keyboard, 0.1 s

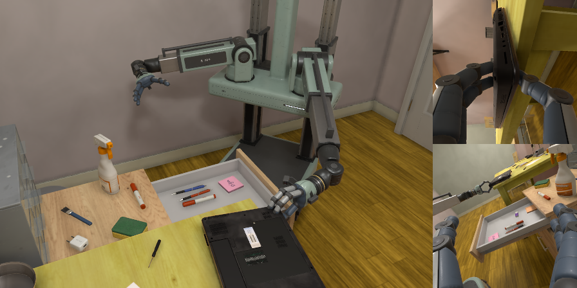R -268 691 1457, 38 7 -92, -86 39 -32, 126, tips 0 -75 146, 12 74 147, -12 74 147. L 171 744 789, -79 12 -60, 9 99 7, 25, tips 0 21 145, 12 -21 146, -12 -21 146. Camera 1000, 0 55 84, 100 -1 0

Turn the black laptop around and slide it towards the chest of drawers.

L> a4 w8 e1 x15
